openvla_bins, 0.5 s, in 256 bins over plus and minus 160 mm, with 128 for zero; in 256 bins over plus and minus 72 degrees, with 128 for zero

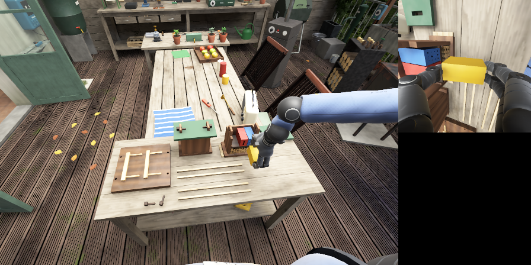R 284 109 879, -2 43 90, 10 90 -43, 83, tips 0 -55 177, 15 51 178, -15 51 178. Base. Camera 861, 0 -68 -73

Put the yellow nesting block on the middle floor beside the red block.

120 122 136 128 128 128 115 128 128 128 128 128 128 128 128 128 128 128 128
